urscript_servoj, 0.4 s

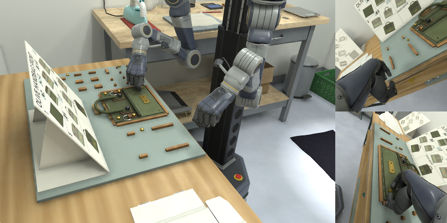R joints 70 -12 -64 125 16 -94 -43, 363 -125 19, 0 0 -100, 77 64 0, 6, tips 18 31 106, 18 62 108, 6 43 73, -10 40 63, -22 39 56. L joints 34 14 -10 120 24 -102 -26, 417 272 70, -1 0 -100, -97 26 1, 6, tips 18 -31 107, 18 -62 108, 7 -44 74, -9 -40 66, -21 -39 60. Torso joints 554. Base. Camera 1077 736 640, -60 -58 -55, -72 70 4
servoj([1.2173, -0.2030, -1.1134, 2.1872, 0.2867, -1.6414, -0.7589]) # right
rq_move(238) # right
set_thumb([0.018, 0.031, 0.106]) # right
set_index([0.018, 0.062, 0.108]) # right
set_middle([0.006, 0.043, 0.073]) # right
set_ring([-0.010, 0.040, 0.063]) # right
set_little([-0.022, 0.039, 0.056]) # right
servoj([0.5877, 0.2400, -0.1826, 2.0962, 0.4246, -1.7788, -0.4538]) # left
rq_move(238) # left
set_thumb([0.018, -0.031, 0.107]) # left
set_index([0.018, -0.062, 0.108]) # left
set_middle([0.007, -0.044, 0.074]) # left
set_ring([-0.009, -0.040, 0.066]) # left
set_little([-0.021, -0.039, 0.060]) # left
set_torso([0.554])
set_base([0.000, 0.000, 0.0000])

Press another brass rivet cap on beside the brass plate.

servoj([1.2218, -0.1903, -1.1198, 2.1896, 0.2931, -1.6460, -0.7452]) # right
rq_move(225) # right
set_thumb([0.018, 0.028, 0.106]) # right
set_index([0.018, 0.066, 0.108]) # right
set_middle([0.006, 0.043, 0.074]) # right
set_ring([-0.010, 0.040, 0.066]) # right
set_little([-0.021, 0.039, 0.060]) # right
set_index([0.018, -0.061, 0.108]) # left
set_middle([0.006, -0.044, 0.073]) # left
set_ring([-0.009, -0.040, 0.065]) # left
set_little([-0.021, -0.039, 0.059]) # left
set_base([0.000, 0.000, -0.0002])
